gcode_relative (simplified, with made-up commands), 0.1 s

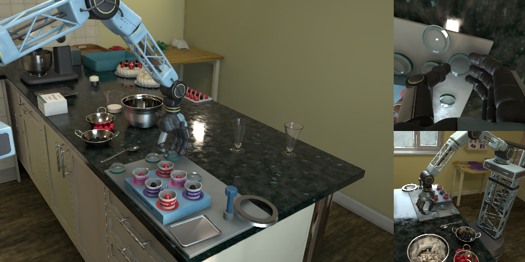R 842 -77 58, -1 -1 -100, 100 -9 0, 41, tips 0 -32 175, 30 28 177, 0 33 179, -30 27 177. Camera -228 -998 782, 73 55 -41, 61 -79 5

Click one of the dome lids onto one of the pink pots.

G91 G1 X-9.2 Y-9.3 Z15.4 A0.0 B0.0 C0.0 S26.1
M100 (index) 0.0 -1.4 0.2
